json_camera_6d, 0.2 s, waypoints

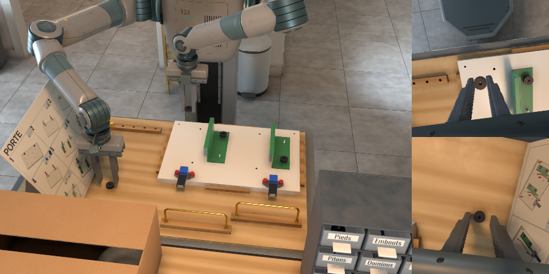R -304 131 1530, 1 76 65, -99 -6 9, 40. L -59 -101 1691, 0 77 64, 99 8 -10, 25. Base. Camera 1935, -1 -76 -65
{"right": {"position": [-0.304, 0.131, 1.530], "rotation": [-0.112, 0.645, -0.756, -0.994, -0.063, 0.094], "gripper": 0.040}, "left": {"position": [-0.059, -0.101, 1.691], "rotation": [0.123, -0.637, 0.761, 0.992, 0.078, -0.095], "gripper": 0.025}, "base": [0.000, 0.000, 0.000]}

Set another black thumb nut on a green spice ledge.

{"right": {"position": [-0.304, 0.131, 1.530], "rotation": [-0.112, 0.645, -0.756, -0.994, -0.064, 0.093], "gripper": 0.040}, "left": {"position": [0.078, -0.101, 1.646], "rotation": [0.105, -0.644, 0.758, 0.994, 0.063, -0.084], "gripper": 0.000}, "base": [0.000, 0.000, 0.000]}
